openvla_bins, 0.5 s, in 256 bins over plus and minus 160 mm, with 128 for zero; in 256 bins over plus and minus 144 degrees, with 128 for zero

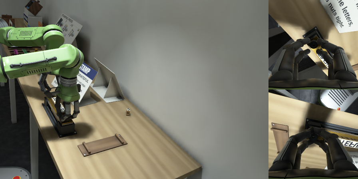R -270 110 900, -18 89 43, -72 -41 55, 0, tips 20 -2 146, 18 4 146, -18 7 146, -18 -5 145. L -378 5 1035, -18 89 43, 98 17 6, 17, tips 18 17 147, 18 -17 147, -18 -16 147, -18 17 147. Base. Camera 600, 18 -89 -43

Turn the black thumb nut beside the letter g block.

128 128 128 118 177 152 0 128 127 129 128 128 128 128 128 128 128 128 128 127 133 130 135 91 110 35 128 128 128 128 128 128 128 129 128 128 127 128 128 128 128
